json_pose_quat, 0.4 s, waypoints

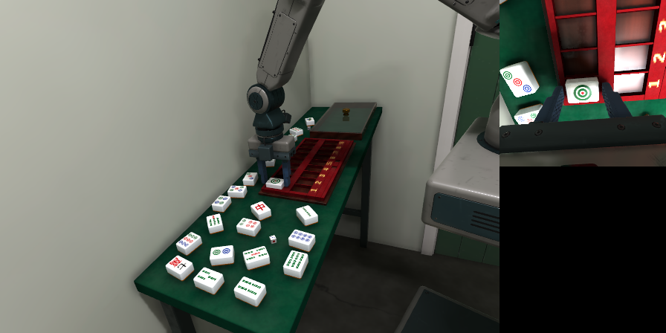R 526 195 33, 0 0 -100, -96 -29 0, 55. Camera 52 693 421, 68 -59 -44, -70 -70 -14
{"arm": {"position": [0.526, 0.195, 0.033], "rotation": [0.001, -0.803, 0.596, 0.002], "gripper": 0.055}}

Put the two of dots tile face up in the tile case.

{"arm": {"position": [0.521, 0.211, 0.066], "rotation": [0.001, -0.803, 0.596, 0.004]}}
